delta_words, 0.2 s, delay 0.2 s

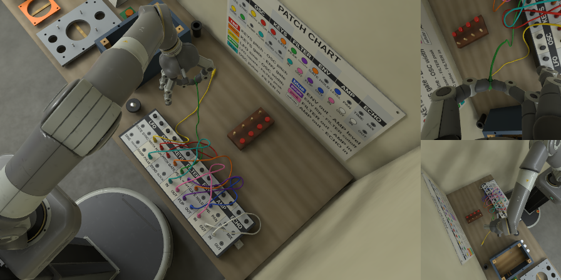R -64 997 528, 30 95 -8, -93 27 -26, 3, tips 0 -15 158, 30 102 173, 0 11 161, -30 111 168. Base. Camera 1184, -2 95 32, 100 2 0

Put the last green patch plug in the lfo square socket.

R left 106 up 19 near 63 tipnear 21 ccw 12 tipright 11 close 3t500514491i500501499m500478486r500501500 B500500500
